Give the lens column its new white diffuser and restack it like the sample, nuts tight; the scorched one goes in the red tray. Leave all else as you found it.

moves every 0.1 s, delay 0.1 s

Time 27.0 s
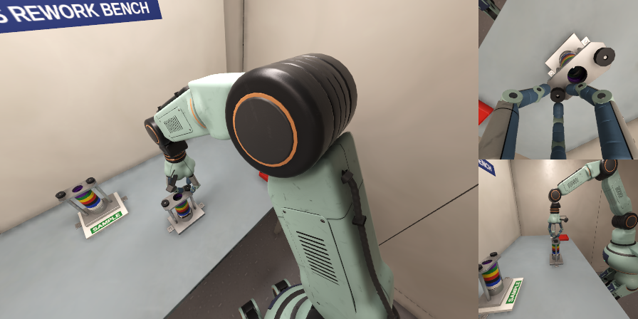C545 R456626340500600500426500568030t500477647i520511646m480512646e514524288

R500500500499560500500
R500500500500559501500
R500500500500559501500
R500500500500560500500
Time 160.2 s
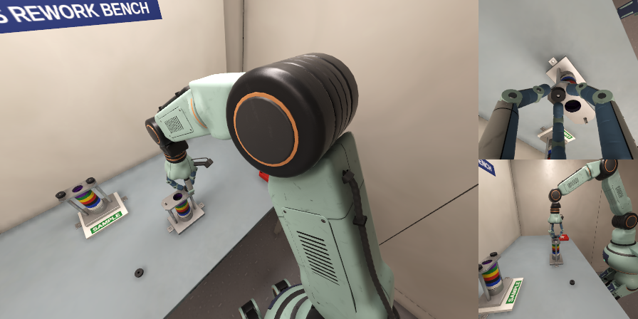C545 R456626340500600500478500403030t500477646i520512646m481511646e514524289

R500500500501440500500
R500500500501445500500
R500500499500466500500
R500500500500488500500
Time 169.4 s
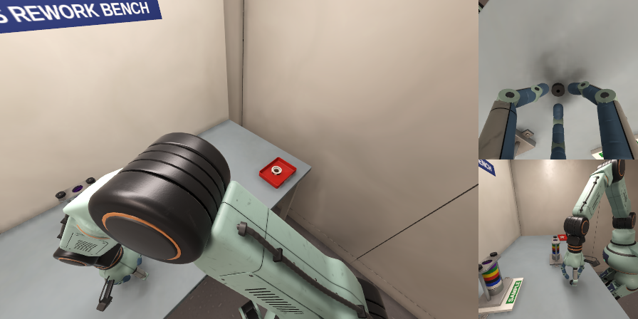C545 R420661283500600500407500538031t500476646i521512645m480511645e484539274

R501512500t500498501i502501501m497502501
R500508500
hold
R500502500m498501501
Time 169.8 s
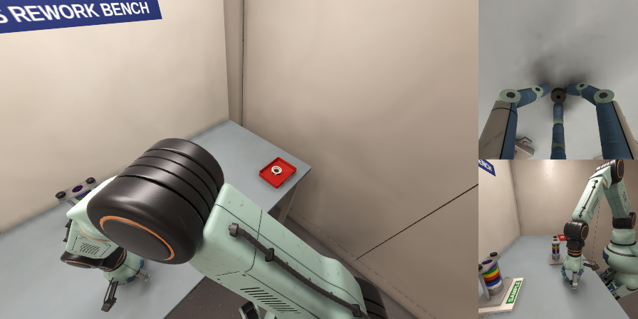C545 R420664283500600500407500538033t500476646i521512646m479512646e482541274

Ri501501501
Rt500497501
Rt500502501i497499501m503498501
Rt500503501i497498501
Ri496498500m504498500
Rt500505500i495497500m505497500
Rt500505500i495497500
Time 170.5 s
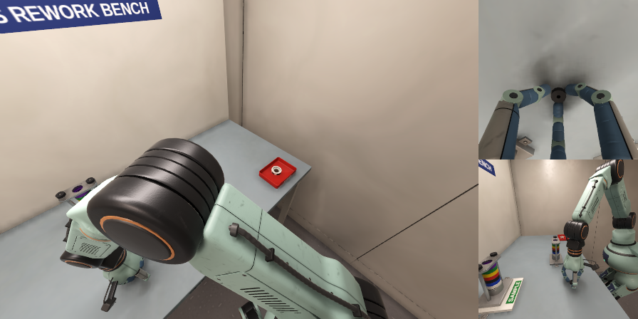C545 R420664283500600500407500538027t500478647i518511647m481511647e482541274

Rt500505500i496498500m504497500
Rt500501499i498499499m502499499
Rt500505497i492496496m508496496
Rt500510495i486493492m514493492
Rt500513494i484491491m517491491
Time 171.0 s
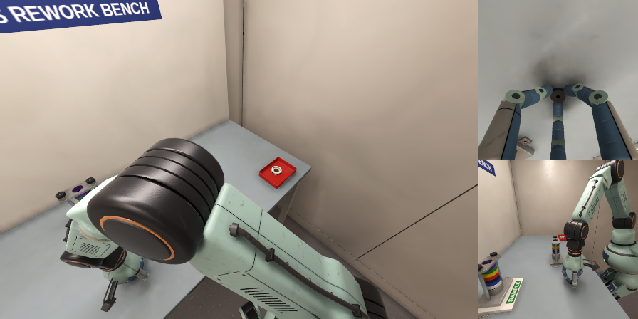C545 R420664283500600500407500538021t500481646i516509646m484509646e482541274

R500501500500499500500t500512495m516491492
R500497501m515491492
R501490502500498500500i484492492
R503478506500492500500
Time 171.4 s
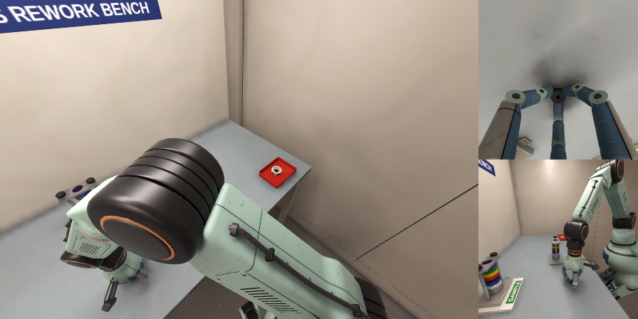C545 R420664283500600500407500537019t500482646i516508646m485509646e482541274

R505468510500485500500
R508461517500476500500
R510459521500470500500
R511461523500467500500
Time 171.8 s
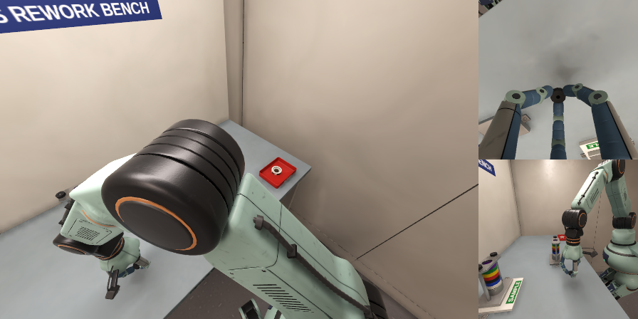C545 R422651287500600500401500515019t500482646i516508646m485509646e490534275

R512464524501466499500
R512466525501465499500
R511469524500465499500
R511471524500464500500
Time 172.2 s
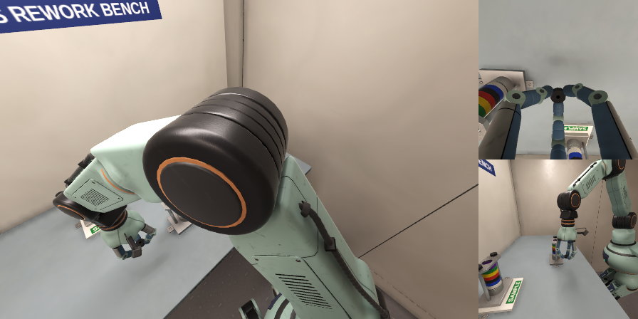C545 R427635298500600500406500465019t500482646i516508646m485509646e499527277

R512474524501465500500
R512476525501465499500i483493492m514490492
R511478525501465499500
R511482525501464500500
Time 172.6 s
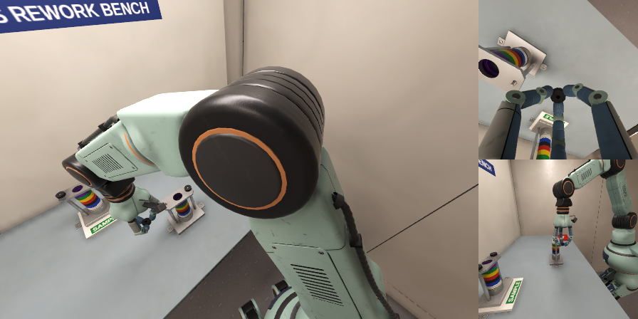C545 R433622310500600500442499418019t500482646i515508646m485508646e507524279

R511485524500465500500
R511491522500467499500
R510499521501469499500
R508509516501476500500
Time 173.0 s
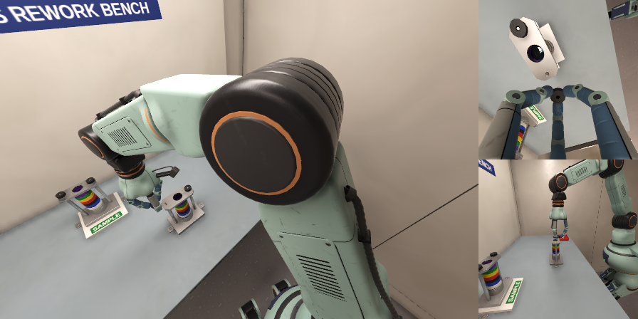C545 R438617320500600499489499401019t500482646i515509646m485508646e510523282

R506516512501483500500
R503516506500491500500
R500511502500497500500
R500505500
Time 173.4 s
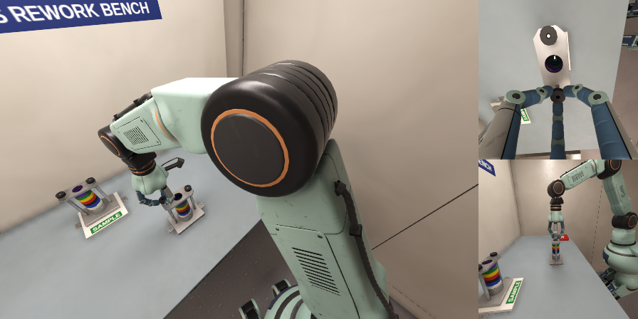C545 R440622324500600499511499401019t500482646i515509646m485508646e509524284

hold
hold
hold
Ri485492492
R499501499
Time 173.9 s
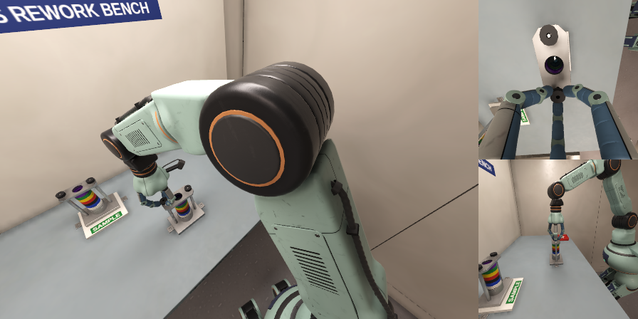C545 R440623324500600500511500401019t500482646i515509646m485508646e508525284

R499502499
R500503500
R500504500
R500505500
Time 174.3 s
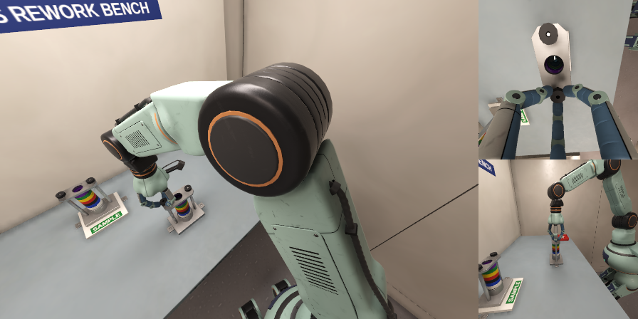C545 R440624324500600500511500401019t500482646i515508646m485508646e508525284

R500505500
R500499500
hold
hold
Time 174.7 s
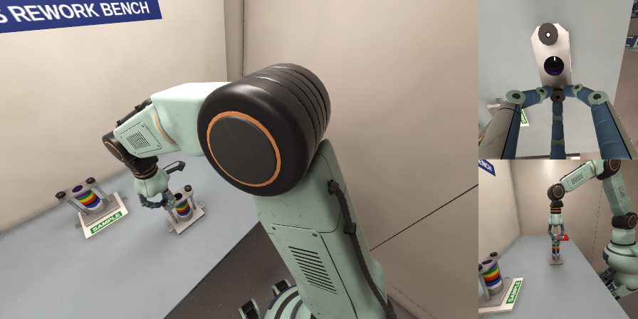C545 R440624324500600500511500401019t500482646i515508646m484508646e508525284

hold
Ri485492491m515493492
hold
R500499500
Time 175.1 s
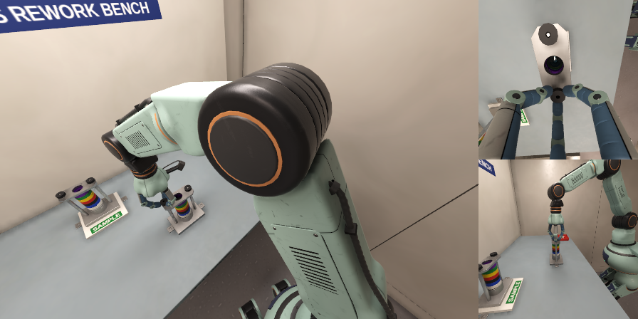C545 R440624324500600500511500401019t500482646i515508646m485508646e508525284

R500497500
R500496500
R500497500
hold
